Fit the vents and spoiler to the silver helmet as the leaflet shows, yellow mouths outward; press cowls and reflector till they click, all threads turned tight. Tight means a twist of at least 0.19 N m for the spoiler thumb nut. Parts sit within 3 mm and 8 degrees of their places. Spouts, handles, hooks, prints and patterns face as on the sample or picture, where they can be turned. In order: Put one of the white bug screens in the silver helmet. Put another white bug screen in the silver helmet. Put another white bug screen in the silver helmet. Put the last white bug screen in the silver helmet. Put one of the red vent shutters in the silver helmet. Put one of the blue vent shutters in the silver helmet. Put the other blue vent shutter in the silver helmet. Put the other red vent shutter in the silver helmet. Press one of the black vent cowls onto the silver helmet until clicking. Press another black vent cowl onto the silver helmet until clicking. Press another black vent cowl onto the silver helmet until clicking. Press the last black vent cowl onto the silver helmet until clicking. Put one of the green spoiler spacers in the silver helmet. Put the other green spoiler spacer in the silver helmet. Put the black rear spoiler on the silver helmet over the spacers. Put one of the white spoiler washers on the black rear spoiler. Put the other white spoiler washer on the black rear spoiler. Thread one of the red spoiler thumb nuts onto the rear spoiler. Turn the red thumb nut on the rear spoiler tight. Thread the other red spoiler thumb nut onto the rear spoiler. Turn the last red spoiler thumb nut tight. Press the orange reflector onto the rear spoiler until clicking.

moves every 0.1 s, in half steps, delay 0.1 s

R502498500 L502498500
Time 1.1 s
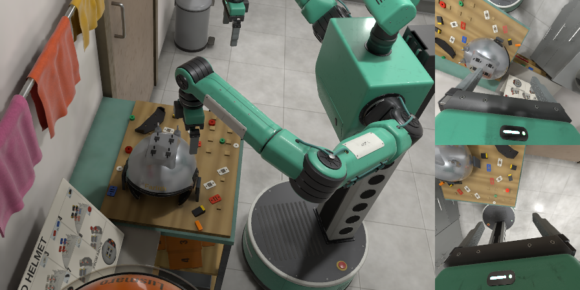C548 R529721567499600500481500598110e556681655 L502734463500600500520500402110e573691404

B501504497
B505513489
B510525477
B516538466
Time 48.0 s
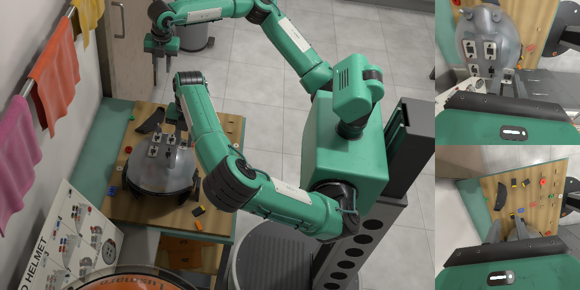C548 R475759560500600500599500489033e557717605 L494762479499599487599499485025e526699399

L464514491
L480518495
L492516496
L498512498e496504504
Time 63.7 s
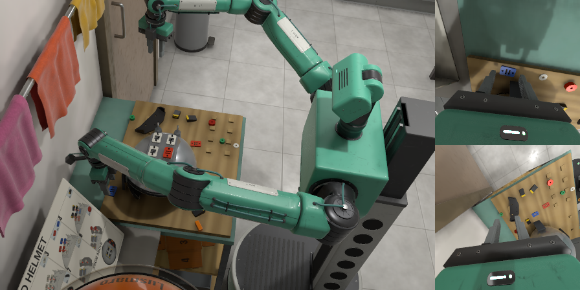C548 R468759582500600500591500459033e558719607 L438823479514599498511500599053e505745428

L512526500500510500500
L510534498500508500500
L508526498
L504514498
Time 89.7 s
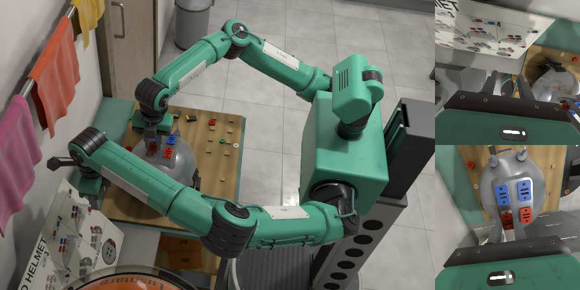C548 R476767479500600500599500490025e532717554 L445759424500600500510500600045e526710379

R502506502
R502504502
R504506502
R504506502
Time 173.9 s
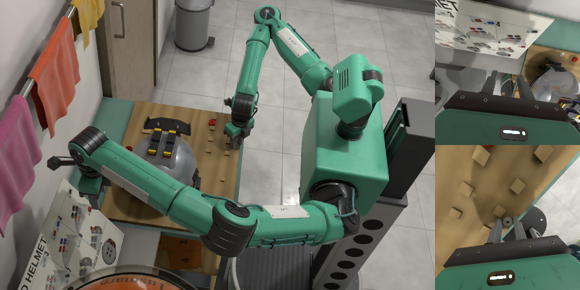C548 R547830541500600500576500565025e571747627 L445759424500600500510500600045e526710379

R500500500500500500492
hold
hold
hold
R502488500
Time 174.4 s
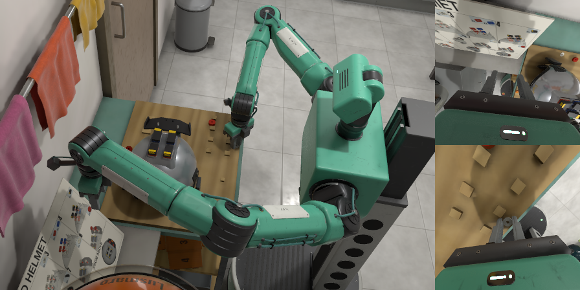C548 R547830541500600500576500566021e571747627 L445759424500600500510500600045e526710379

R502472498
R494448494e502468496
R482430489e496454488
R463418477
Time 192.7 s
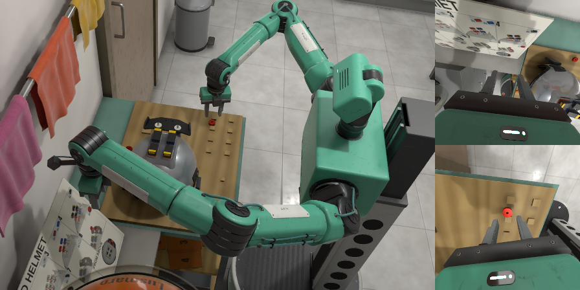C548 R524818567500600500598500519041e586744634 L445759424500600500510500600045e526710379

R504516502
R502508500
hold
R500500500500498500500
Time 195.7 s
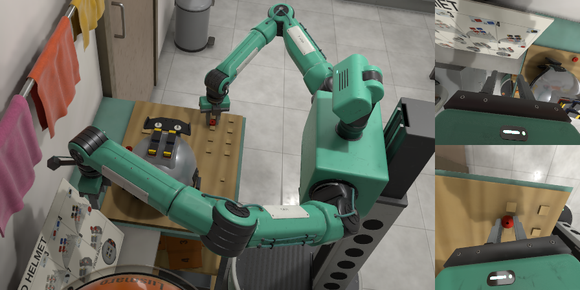C548 R524828567500600500598500519026e584748634 L445759424500600500510500600045e526710379

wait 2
R500484500
R500468498500498500500
R492444488500486500500
R483426477500474500500e477464485
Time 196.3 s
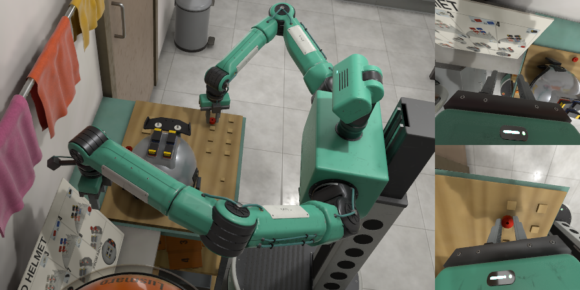C548 R523822566500600500597500523026e584746634 L445759424500600500510500600045e526710379

R467414459500462500500
R456412445500454500500
R452414440500450500500
R450414440500448502500
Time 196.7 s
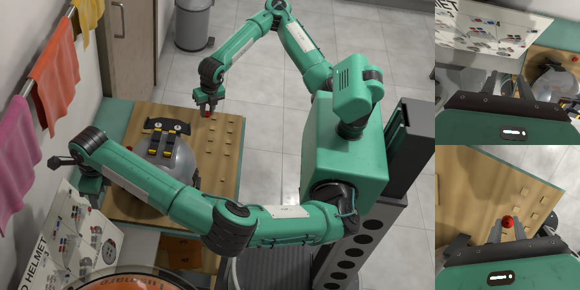C548 R515804556500600500586500552026e574737627 L445759424500600500510500600045e526710379

R450414440500448502500e438460450
R450414440500450500500e442456448
R450414442500450500500e444460444
R450416440498450500500e446466442
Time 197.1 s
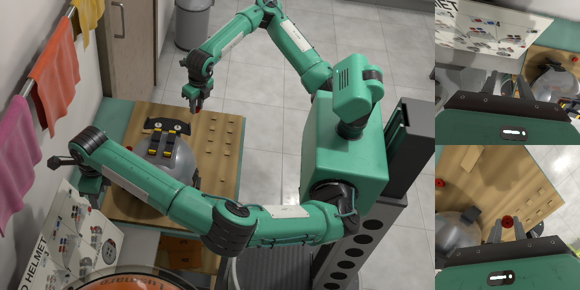C548 R504786543500600500561500580026e562728616 L445759424500600500510500600045e526710379

R448420438498450500500
R446424434500450502500
R442432432500450502500
R440440428500450502500
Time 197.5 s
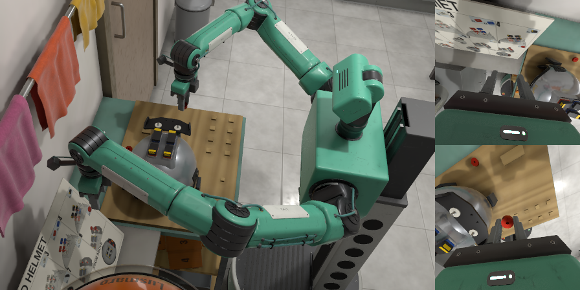C548 R492770529500600500528500596026e551723602 L445759424500600500510500600045e526710379

R440456428500452500500e443488416
R444472432500456502500e449494420
R454490441498462502500e458504431
R465506455498468502500e466512447
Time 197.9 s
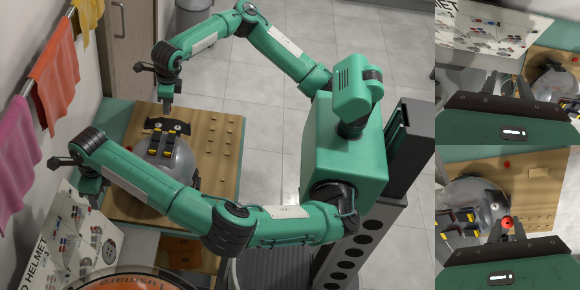C548 R481764514501600500496500600026e541721586 L445760424500600500510500600045e526710379

R477518473500478502500
R487520484500486502500
R498518494
R502512500500498500500
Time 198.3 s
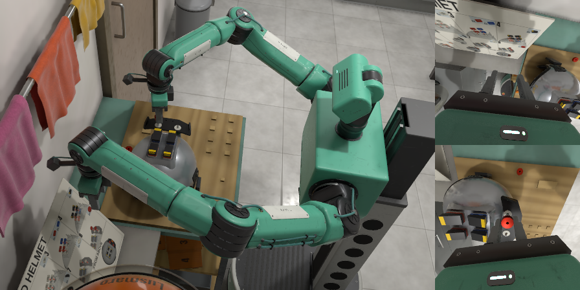C548 R477768510500600500484500599026e537723581 L445759424500600500510500600045e526709379

R502508502500498500500
hold
hold
R504498502
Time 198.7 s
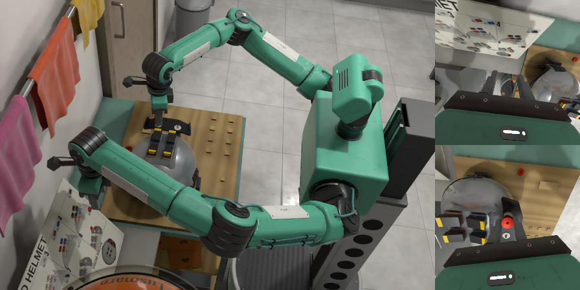C548 R477769510500600500483500599026e537724581 L445759424500600500510500600045e526709379

hold
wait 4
R502498504
hold
hold
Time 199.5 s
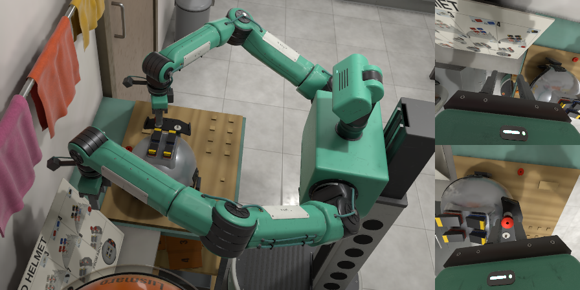C548 R477769510500600500483500599026e537724582 L445759424500600500510500600045e526710379

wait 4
R502500500
R500504500
R500506502
R502506502
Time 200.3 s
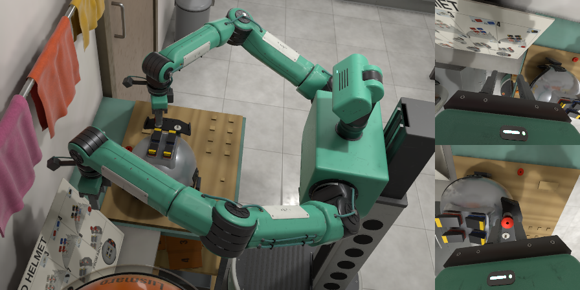C548 R476770510500600500483500599026e537724582 L445759424500600500510500600045e526710379

R502506502
R502506500
R502506502
R504506502
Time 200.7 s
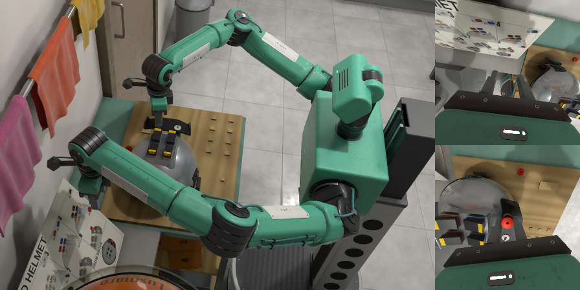C548 R476772510500600500483500599026e537725582 L445759424500600500510500600045e526709379

R502504502
R502504500
R502502500
hold
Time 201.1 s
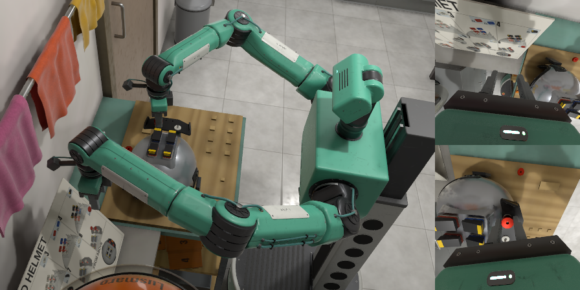C548 R476773510500600500483500599026e537726582 L445759424500600500510500600045e526709379

hold
R502502500500528500500
R504502500500560500500
R504502500500590500500e504486496
R504502500500608498500
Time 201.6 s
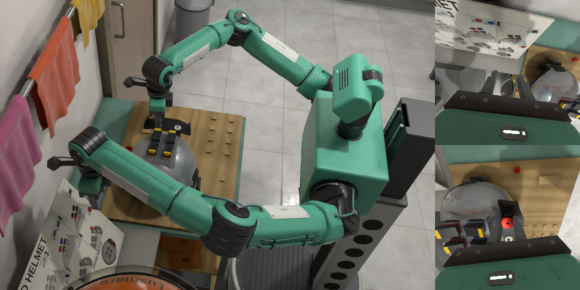C548 R476773511500600500511500599025e537724582 L445759424500600500510500600045e526710379

R504502500500618498504
R504502500500620500500e506478492
R504502500500620500500
R504502500500620498500
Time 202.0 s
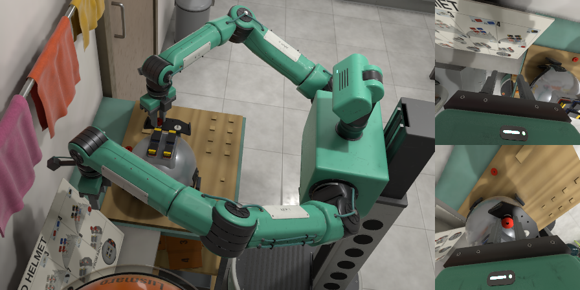C548 R476773511500600500582501558025e539719581 L445759424500600500510500600045e526709379

R504502500502620498500e506476486
R504502500502620500500
R504502500502620498500
R504502500502620498500e505476482
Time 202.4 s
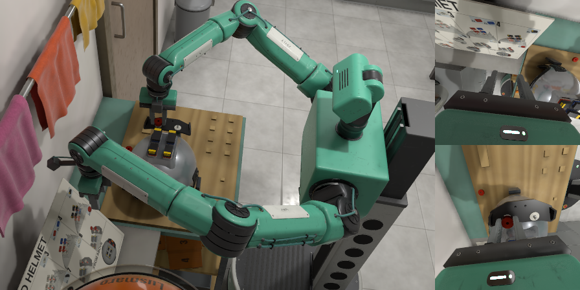C548 R476773511499600500597501476025e541713579 L445759424500600500510500600045e526709379

R504502500502620498500
R502502500502620498500
R502502500500620498500e509472476
R502502500500620500500
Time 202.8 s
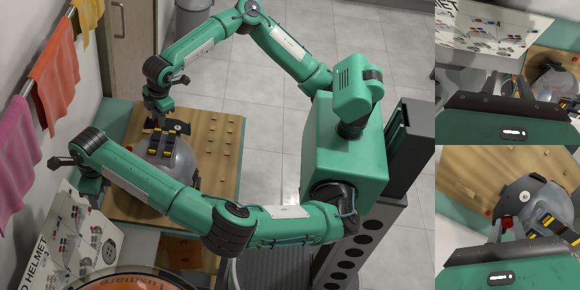C548 R476773511500600500545500411025e544707575 L445759424500600500510500600045e526710379

R502500500502618500500
R502500500502618498500
R502500500502618498500e509470468
R502500500502620500500
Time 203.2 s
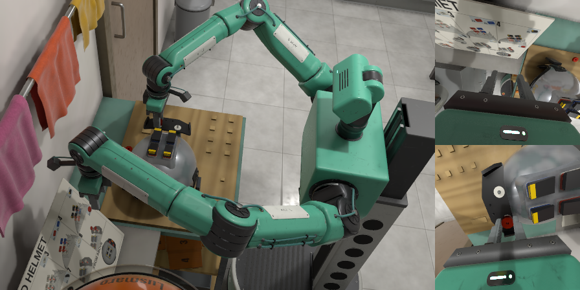C548 R476773511500600500461500408025e546700570 L445759424500600500510500600045e526710379

R502500500502618500500e501490482
R502500500502618498500e492510498
R502500502502620498500e494506496
R502500502502616498500e494504494
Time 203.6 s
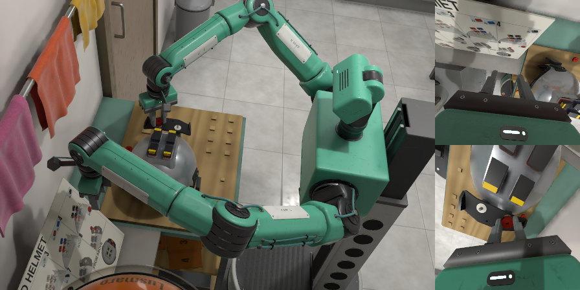C548 R476773510500600500405500469025e547698569 L445759424500600500510500600045e526710379

R504500500502596498500
R504500500500574498500
R504500500500542498500
hold
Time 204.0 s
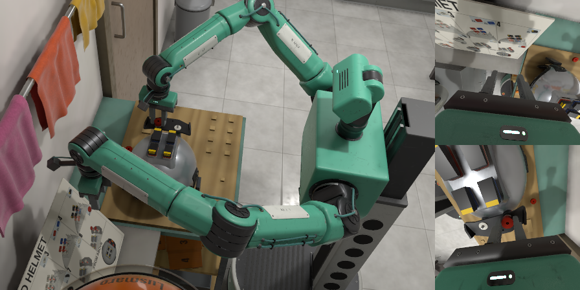C548 R476773510500600500405500532025e548696567 L445759424500600500510500600045e526710379

hold
hold
R504500502500500498511
R504498502500494498500
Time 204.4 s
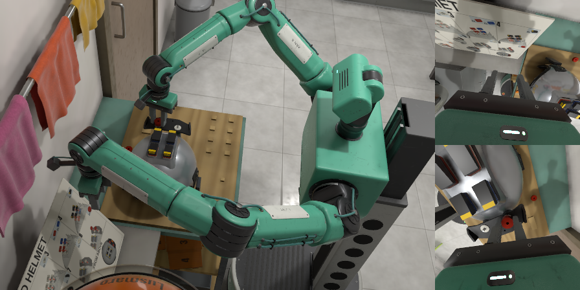C548 R476773510500600500406500535025e548696567 L445759424500600500510500600045e526710379

R504498502500470498500
R502498500500442500500
R502498500500412500500
R502498502498392500500
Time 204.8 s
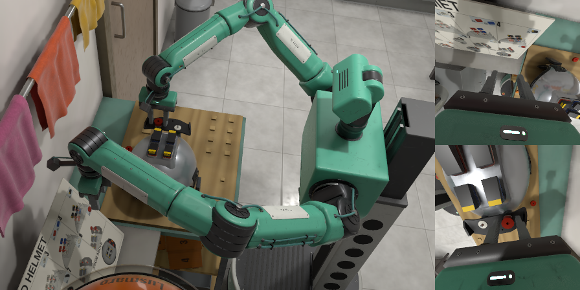C548 R477773510501600501400501497036e547699569 L445759424500600500510500600045e526710379

R502498502498384500500
R502498502498382502500
R504498500498382502500
R504498502498382502500e484532515
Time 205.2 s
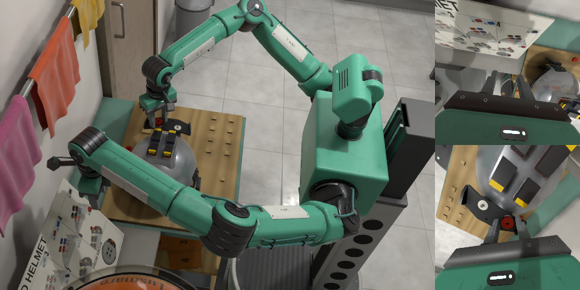C548 R477773510500600500436500423036e543707575 L445759424500600500510500600045e526710379

R504498502500382500500
R504498502500382500500
R502500502498382500500
R502500502498382500500
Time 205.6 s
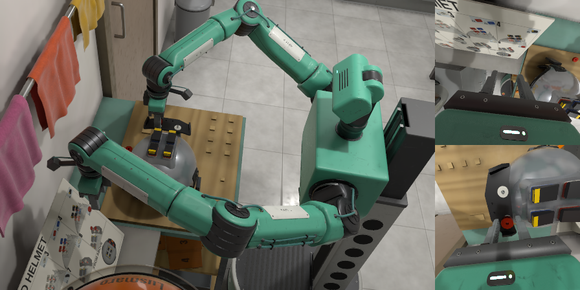C548 R477773510500600500516500401036e541713579 L445759424500600500510500600045e526710379

R502498502498382502500e488528508
R502498502498382502500
R504498502500382500500
R502498502500380500500
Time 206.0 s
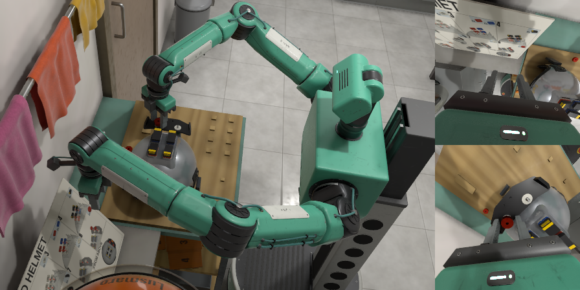C548 R477773511500600500585500448036e539719581 L445759424500600500510500600045e526709379

R500498502498382500500e490524502
R500500502498382500500
R502498502498382502500
R502498500498382502500
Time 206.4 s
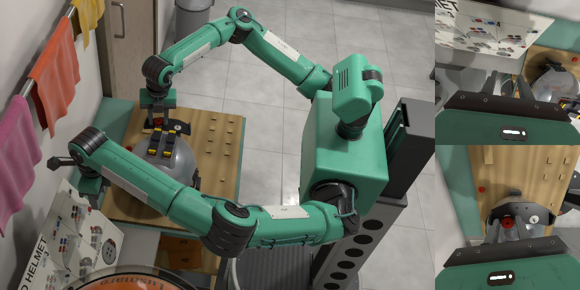C548 R476773511500600500595500530036e538724582 L445759424500600500510500600045e526709379

R502498500500382500500e492522498
R502500500500382500500
R502498500500382500500
R502498502498386500500
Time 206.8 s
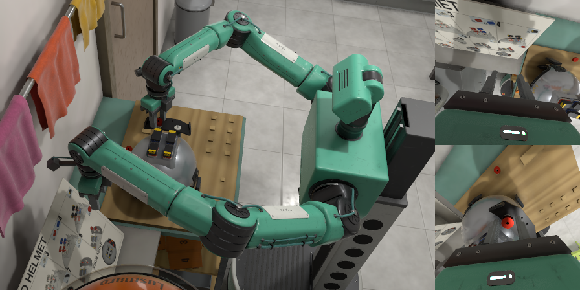C548 R476773510500600500540500592036e536728582 L445759424500600500510500600045e526710379

R502498502498404500500e494514498
R502500500500426500484
R502498500500458502500
hold
